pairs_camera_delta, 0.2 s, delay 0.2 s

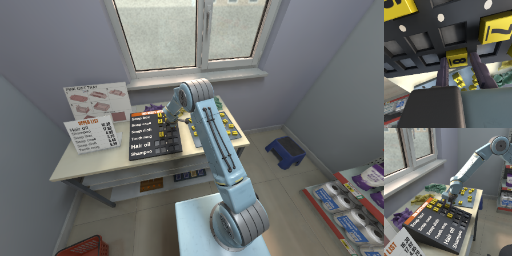R -127 -5 898, -6 47 88, -20 -87 46, 38. Camera 731, 0 -69 -73

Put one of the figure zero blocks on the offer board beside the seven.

position x=+45 y=-37 z=+2 rotation rx=-3.9 ry=+4.6 rz=+5.8 grip=+3
